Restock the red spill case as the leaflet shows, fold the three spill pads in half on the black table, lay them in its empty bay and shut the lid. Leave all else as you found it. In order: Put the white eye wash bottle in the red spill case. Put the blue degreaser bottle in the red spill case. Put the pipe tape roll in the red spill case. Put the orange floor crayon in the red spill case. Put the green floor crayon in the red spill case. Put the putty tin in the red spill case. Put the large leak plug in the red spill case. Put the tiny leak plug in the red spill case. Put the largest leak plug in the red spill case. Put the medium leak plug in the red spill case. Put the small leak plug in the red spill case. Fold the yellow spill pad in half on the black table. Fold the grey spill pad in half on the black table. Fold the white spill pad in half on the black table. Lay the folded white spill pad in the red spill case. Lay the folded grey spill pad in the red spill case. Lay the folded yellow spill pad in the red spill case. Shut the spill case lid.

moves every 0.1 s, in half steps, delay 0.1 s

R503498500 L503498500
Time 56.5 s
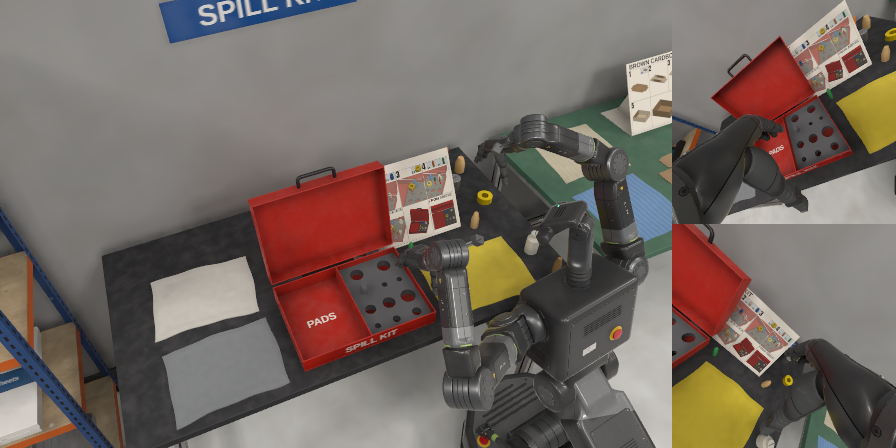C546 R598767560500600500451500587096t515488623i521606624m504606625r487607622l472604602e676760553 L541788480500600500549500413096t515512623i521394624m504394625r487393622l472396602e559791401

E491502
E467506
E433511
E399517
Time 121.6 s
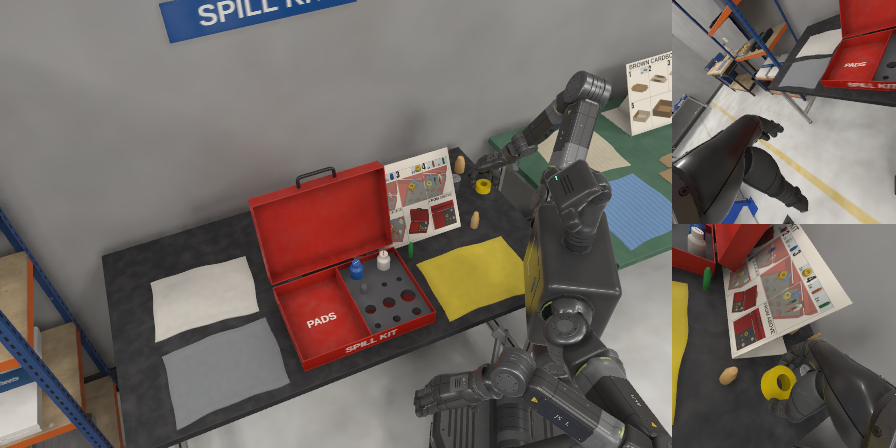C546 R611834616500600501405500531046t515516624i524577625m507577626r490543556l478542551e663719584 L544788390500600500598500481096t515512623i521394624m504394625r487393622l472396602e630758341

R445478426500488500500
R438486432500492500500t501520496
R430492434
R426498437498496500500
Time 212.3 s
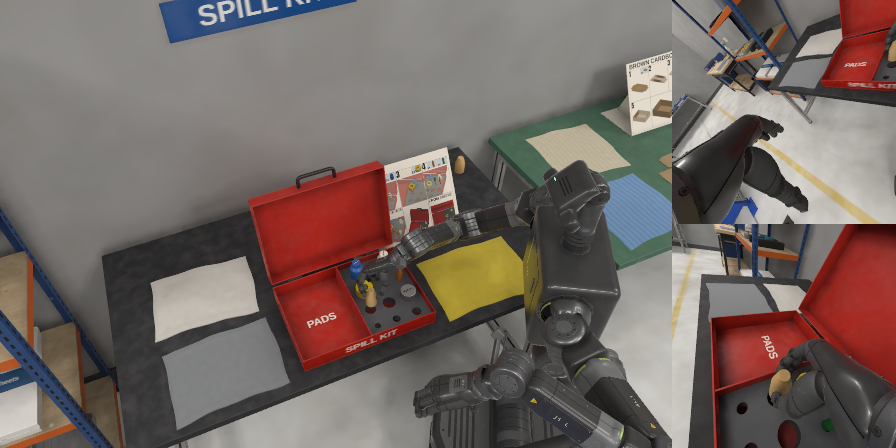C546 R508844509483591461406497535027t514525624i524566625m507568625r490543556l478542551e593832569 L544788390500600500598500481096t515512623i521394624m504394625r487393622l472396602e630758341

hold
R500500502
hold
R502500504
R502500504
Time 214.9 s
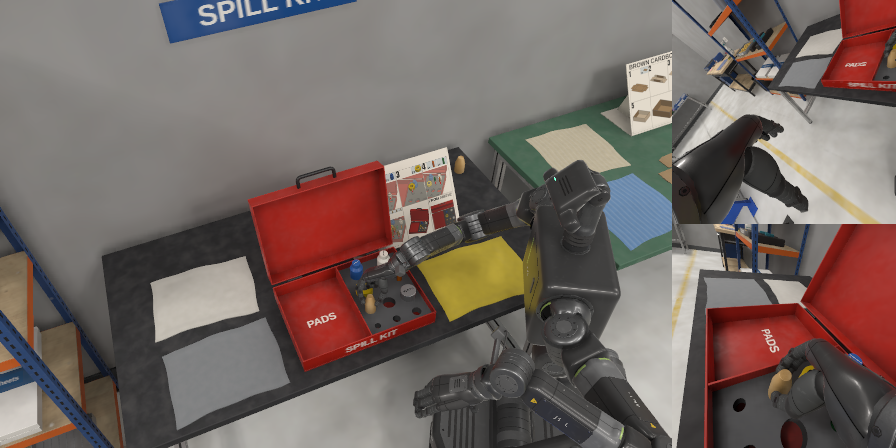C546 R507853509482590461406497535027t515525624i524566625m506568625r490543556l478542551e597835569 L544788390500600500598500481096t515512623i521394624m504394625r487393622l472396602e630758341

R500512502
R500512502
R498512502
R498512500
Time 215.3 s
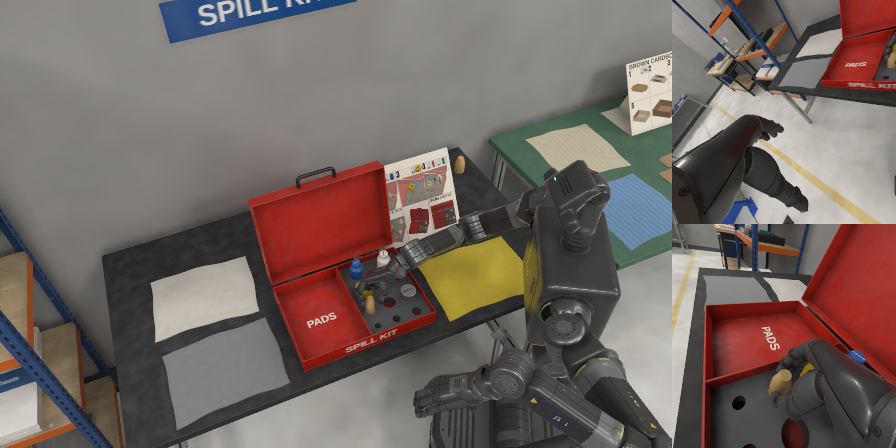C546 R507856509482590461406497535027t515525624i524566625m506568625r490543556l478542551e598836569 L544788390500600500598500481096t515512623i521394624m504394625r487393622l472396602e630758341

R500512500
R500512502
R500512502
R500512502
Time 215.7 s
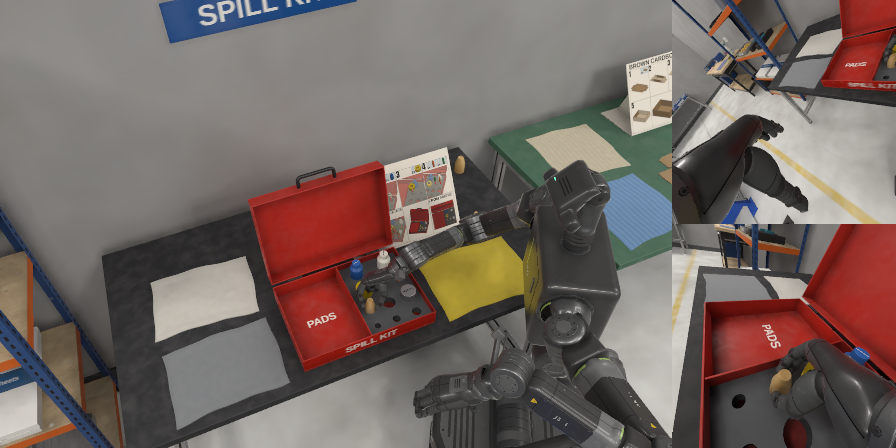C546 R507858509482590461406497535027t515525624i524566625m506568625r490543556l478542551e598837568 L544788390500600500598500481096t515512623i521394624m504394625r487393622l472396602e630758341

R500508502
R500498502
R498498504
hold
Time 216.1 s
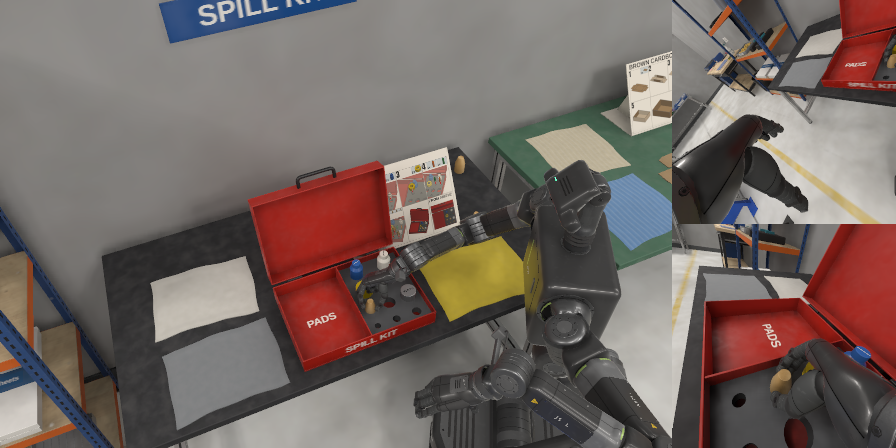C546 R507858509482590461406497535027t515525624i524566625m506568625r490543556l478542551e598837568 L544788390500600500598500481096t515512623i521394624m504394625r487393622l472396602e630758341

hold
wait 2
Rt501509498i499496499m500495498
Rt500502500i500499500m500499500
Rt500499500i500501500m500501500
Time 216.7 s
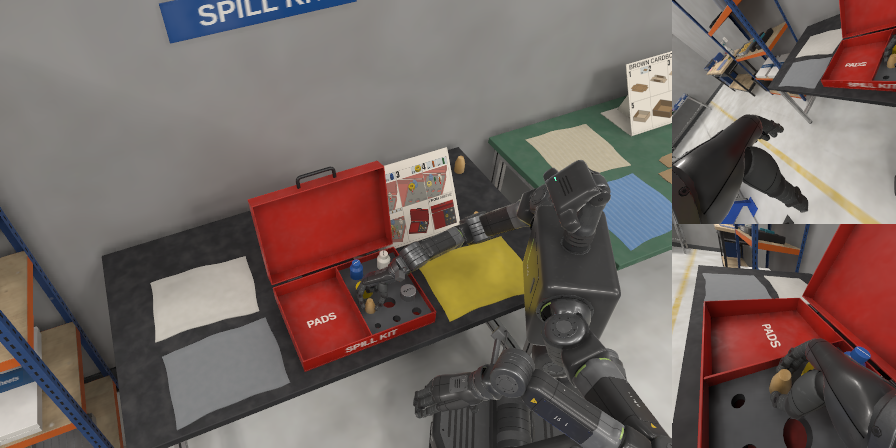C546 R507858509482590461406497535028t515524624i524566625m506568625r490543556l478542551e598837568 L544788390500600500598500481096t515512623i521394624m504394625r487393622l472396602e630758341

Rt500499500i500502500m500502500
Rt500498500i500502500m500502500
Rt500498500i500503500m500503500
Rt500495500i500507500m500505500r500499502l500499501
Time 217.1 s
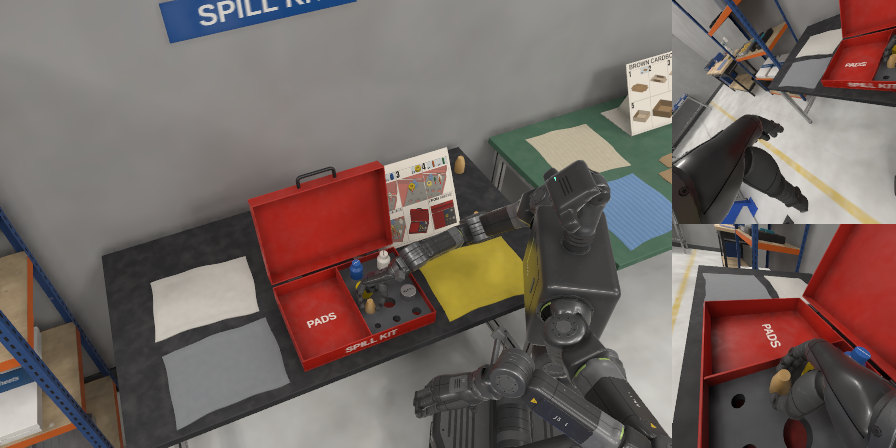C546 R507858509482590461406497535032t515522624i524568625m506571625r490543556l478542551e598837568 L544788390500600500598500481096t515512623i521394624m504394625r487393622l472396602e630758341

Rt500496500m500504500r500500504l501497503
Rr500499503l500499504
Rr500498506l500499503
Rr500498505l500500506
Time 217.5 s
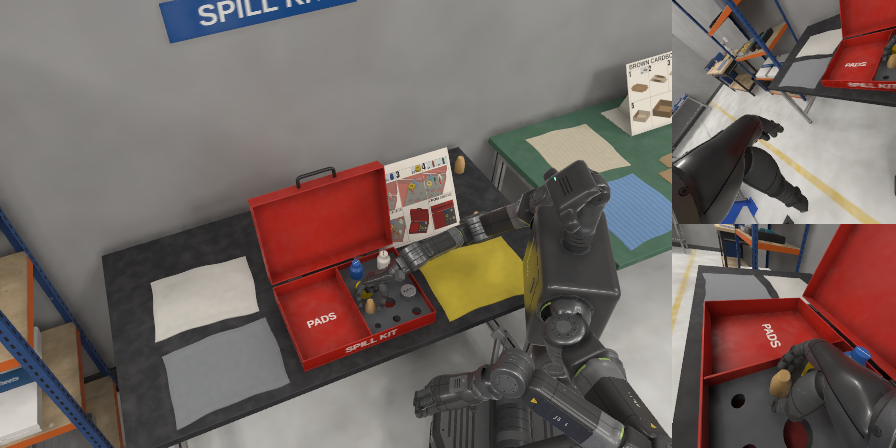C546 R507858509482590461406497535041t515519624i524575625m506575625r490542560l478540554e598837568 L544788390500600500598500481096t515512623i521394624m504394625r487393622l472396602e630758341

hold
Rr500500502
Rr500500502
R500498502
R500492502
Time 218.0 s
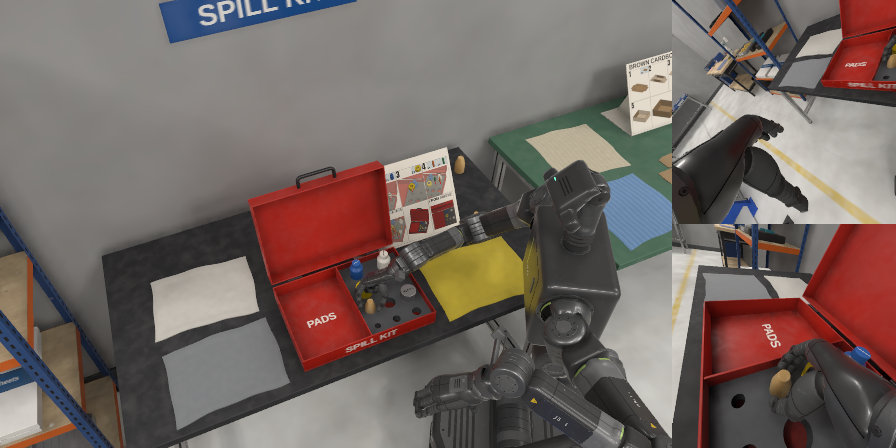C546 R507858509482590461406497535041t515518624i524575625m506575625r490540565l478540559e598837568 L544788390500600500598500481096t515512623i521394624m504394625r487393622l472396602e630758341

R500482502
R500472502
R500468502
R498466502
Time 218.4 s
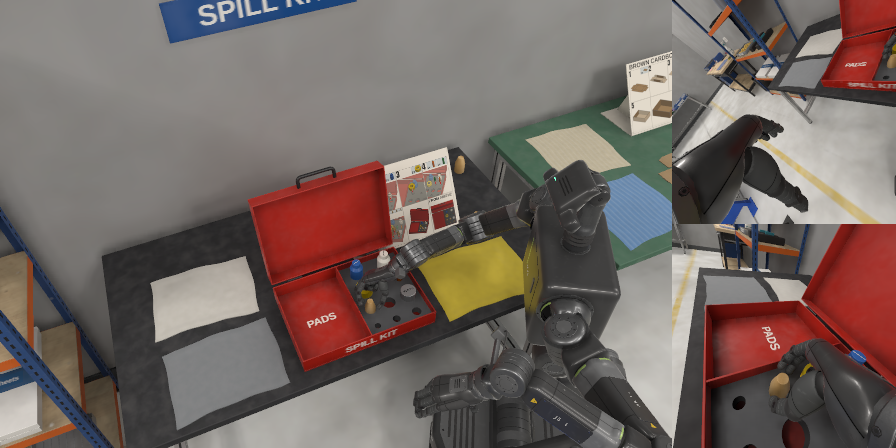C546 R507853509482590461406497535041t515518624i524575625m506575625r490540566l478540559e597836568 L544788390500600500598500481096t515512623i521394624m504394625r487393622l472396602e630758341

R498464502
R498462502
R500464502
R500470502
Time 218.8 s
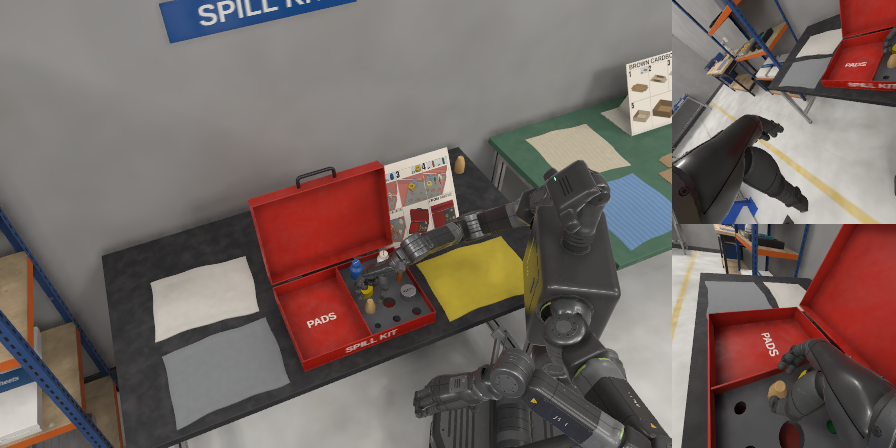C546 R507846509482590461406497535041t515518624i524575625m506575625r490540566l478540559e595834569 L544788390500600500598500481096t515512623i521394624m504394625r487393622l472396602e630758341

R498480502
R500490502
hold
hold
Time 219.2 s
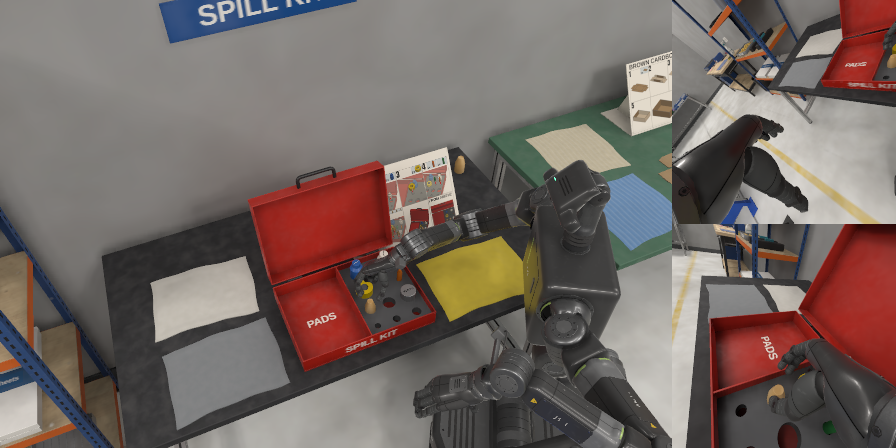C546 R507844509482590461406497535041t515518624i524575625m506575625r490540566l478540559e593833569 L544788390500600500598500481096t515512623i521394624m504394625r487393622l472396602e630758341

hold
R500490506t500501500
R504476512t500505500i500498500m500498500
R509462520t500502500
R515454527t500504500i500498500
